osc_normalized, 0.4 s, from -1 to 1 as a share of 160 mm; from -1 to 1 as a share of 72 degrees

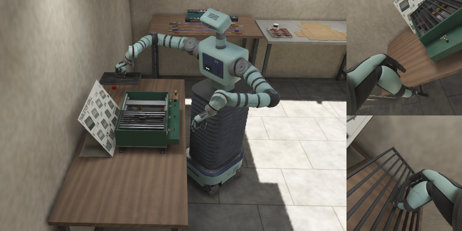R 552 -446 200, 0 0 -100, 72 -70 0, 18, tips 14 18 104, 17 60 105, 5 38 53. L 549 330 211, 0 0 -100, -94 34 0, 31, tips 13 -9 105, 12 -69 106, 5 -36 62. Base. Camera 1423 1152 1176, -52 -61 -59, -77 64 1

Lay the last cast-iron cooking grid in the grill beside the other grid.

[0.010, 0.392, 0.419, 0.001, 0.000, 0.008, 0.92, 0.000, 0.000, 0.000, 0.000, 0.000, 0.000, 0.000, 0.000, 0.000, 0.001, 0.002, -0.002, 0.000, 0.000, 0.000, 0.24, 0.000, 0.000, 0.000, 0.000, 0.000, 0.000, 0.000, 0.000, 0.000, 0.000, 0.000, 0.000]
